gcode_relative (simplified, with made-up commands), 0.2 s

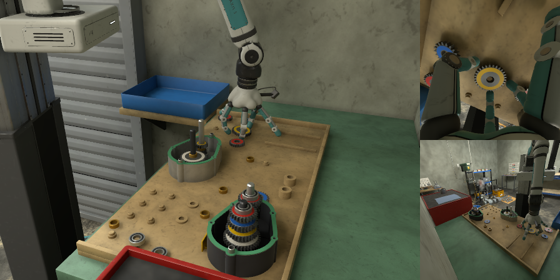R 558 124 29, -7 6 -100, -58 -81 -1, 71, tips 0 -44 147, 113 -36 129, 25 35 146, -26 35 146, -109 -35 133. Base. Camera 527 -1002 527, -6 90 -43, 100 6 0

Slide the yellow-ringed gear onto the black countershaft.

G91 G1 X0.0 Y0.0 Z0.0 A0.0 B0.0 C0.0 S62.7
M100 (thumb) 0.0 2.6 0.0
M100 (middle) -1.7 -2.3 1.0
M100 (ring) 1.5 -2.1 0.0
